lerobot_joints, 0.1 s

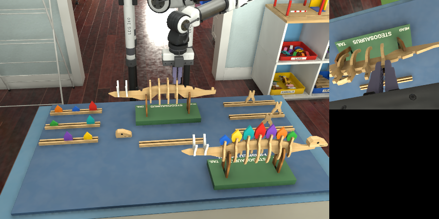R joints -69 102 92 128 82 81 121, 617 30 180, 0 0 -100, -1 100 0, 5. Torso joints 660. Base. Camera 1569 -99 739, -81 7 -59, 8 100 1
{"j1.pos": -69.0, "j2.pos": 101.7, "j3.pos": 91.7, "j4.pos": 128.1, "j5.pos": 81.9, "j6.pos": 81.2, "j7.pos": 121.2, "grip.pos": 5, "t1.pos": 659.6, "forward.pos": 0.0, "left.pos": 0.0, "turn_left.pos": 0.0}

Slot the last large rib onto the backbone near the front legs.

{"j1.pos": -68.9, "j2.pos": 101.6, "j3.pos": 91.8, "j4.pos": 128.1, "j5.pos": 82.0, "j6.pos": 81.2, "j7.pos": 121.1, "grip.pos": 18, "t1.pos": 659.5, "forward.pos": 0.0, "left.pos": 0.0, "turn_left.pos": 0.0}
